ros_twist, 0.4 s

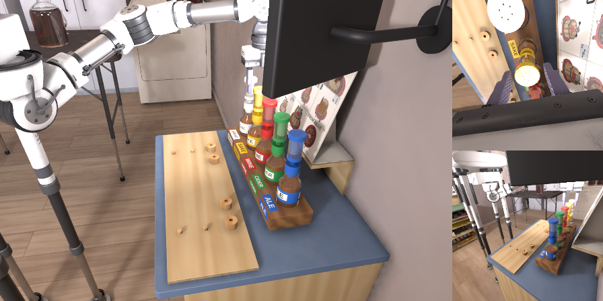R 802 208 249, 0 -1 -100, 98 18 0, 55. Base. Camera 674 -652 606, 3 83 -56, 100 -3 1

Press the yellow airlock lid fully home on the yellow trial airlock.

twist: {linear: {x: -0.016, y: -0.008, z: 0.060}, angular: {x: 0.02, y: 0.00, z: 0.00}}
gripper: {position: 0.080}
cmd_vel: {linear: {x: 0.000, y: 0.000}, angular: {z: 0.000}}
